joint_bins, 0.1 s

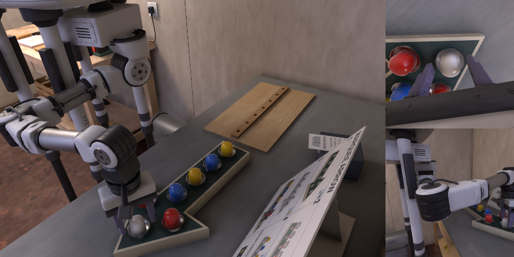R joints 112 83 -83 114 -93 99 -141, 495 -371 68, 1 0 -100, -60 -80 0, 60. Torso joints 612. Base. Camera 831 -654 597, -42 72 -56, 89 46 -7

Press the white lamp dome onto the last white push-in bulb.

127 120 134 128 122 136 127 138 129 128 128 128
